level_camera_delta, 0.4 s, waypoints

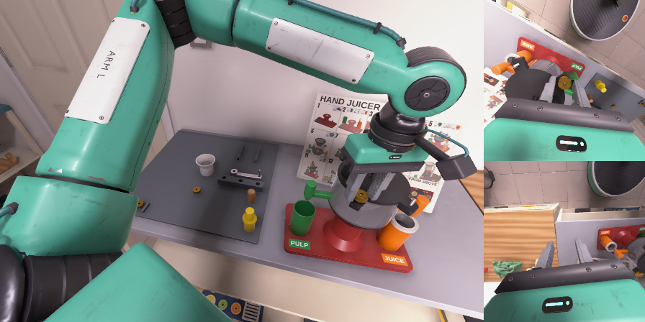R 603 205 82, 0 100 0, -99 0 11, 43. L 224 310 274, 0 100 0, -100 0 -6, 35. Base. Head 36 40. Camera 566, 0 64 76, 100 0 0

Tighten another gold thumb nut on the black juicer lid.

R500500500500500500500 L500500500500440500500 B500500500 E500500
